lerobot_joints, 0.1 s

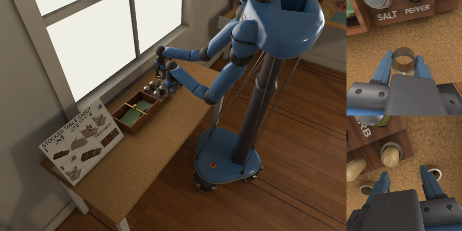R joints -3 28 67 0 -93 -58, 606 -185 841, 3 1 -100, 87 -49 2, 62. L joints -25 13 97 0 -110 -16, 466 31 885, 0 0 -100, -66 -75 0, 45. Torso joints 717. Base. Camera 164 1269 2050, 15 -66 -74, -97 -24 1
{"right_j1.pos": -3.2, "right_j2.pos": 27.7, "right_j3.pos": 66.6, "right_j4.pos": 0.2, "right_j5.pos": -92.8, "right_j6.pos": -57.5, "right_grip.pos": 66, "left_j1.pos": -25.4, "left_j2.pos": 12.9, "left_j3.pos": 96.9, "left_j4.pos": 0.2, "left_j5.pos": -109.8, "left_j6.pos": -15.9, "left_grip.pos": 48, "t1.pos": 717.2, "forward.pos": 0.0, "left.pos": 0.0, "turn_left.pos": 0.0}

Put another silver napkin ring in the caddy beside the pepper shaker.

{"right_j1.pos": -1.5, "right_j2.pos": 27.2, "right_j3.pos": 68.1, "right_j4.pos": 0.0, "right_j5.pos": -93.0, "right_j6.pos": -54.8, "right_grip.pos": 70, "left_j1.pos": -27.5, "left_j2.pos": 14.5, "left_j3.pos": 94.8, "left_j4.pos": 0.2, "left_j5.pos": -109.4, "left_j6.pos": -22.4, "left_grip.pos": 37, "t1.pos": 717.2, "forward.pos": 0.0, "left.pos": -0.1, "turn_left.pos": 0.0}
